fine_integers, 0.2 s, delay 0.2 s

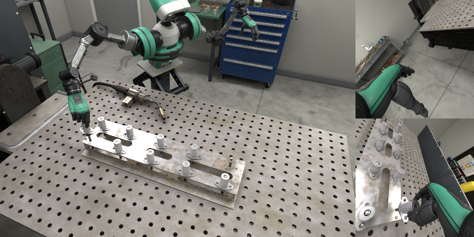R 368 -761 173, -2 -13 -99, 99 -16 0, 17, tips 15 24 124, 15 66 125, 6 45 62, -10 42 56, -22 41 51. L 368 468 230, 0 0 -100, -100 0 0, 96, tips 15 12 123, 21 -106 124, 4 -106 125, -13 -107 122, -28 -104 102. Base. Camera 1273 -1040 916, -56 52 -64, 68 73 0
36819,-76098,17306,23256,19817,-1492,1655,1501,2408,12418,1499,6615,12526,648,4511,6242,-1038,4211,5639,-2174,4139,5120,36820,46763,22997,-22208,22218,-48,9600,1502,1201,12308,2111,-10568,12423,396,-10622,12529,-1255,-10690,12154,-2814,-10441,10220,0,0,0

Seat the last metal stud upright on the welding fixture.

36760,-76073,16654,23247,19744,-1559,109,1631,4063,12014,1733,5003,12036,649,4513,6235,-1012,4199,5647,-2102,4051,5184,36773,46810,22997,-22208,22218,-57,9600,1502,1201,12308,2111,-10568,12423,396,-10622,12529,-1255,-10690,12154,-2814,-10441,10220,-12,3,0
